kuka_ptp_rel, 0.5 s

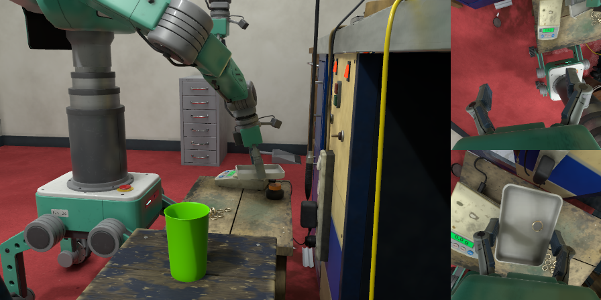R joints 65 9 72 79 53 60 74, 485 -11 460, 24 5 -97, 22 -98 0, 88. L joints 126 44 47 137 97 62 -98, 332 237 756, 0 0 -100, 0 -100 0, 116. Torso joints 135. Camera 561 -1088 779, -15 96 -23, 99 16 0

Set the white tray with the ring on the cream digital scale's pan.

R: PTP_REL {A1 -2.19, A2 -13.40, A3 0.44, A4 -11.22, A5 1.19, A6 2.16, A7 1.69}
R: GRIP(83.6)
L: PTP_REL {A1 -0.02, A2 -0.19, A3 0.09, A4 -0.03, A5 0.07, A6 0.01, A7 0.13}
